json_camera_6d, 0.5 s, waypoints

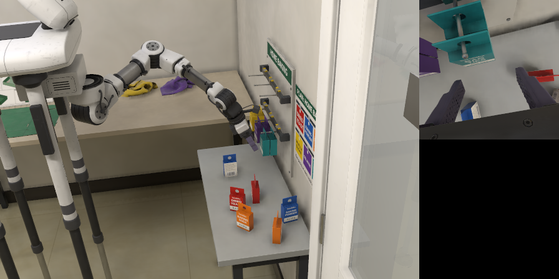R 172 12 1804, 50 73 46, 11 47 -87, 74. Base. Camera 1093, -7 -87 -48
{"arm": {"position": [0.172, 0.012, 1.804], "rotation": [0.857, -0.490, -0.161, 0.108, 0.475, -0.874], "gripper": 0.074}, "base": [0.000, 0.000, 0.000]}

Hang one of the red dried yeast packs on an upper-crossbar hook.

{"arm": {"position": [0.157, 0.140, 1.748], "rotation": [0.832, -0.493, -0.256, 0.016, 0.482, -0.876], "gripper": 0.074}, "base": [0.000, 0.000, 0.000]}
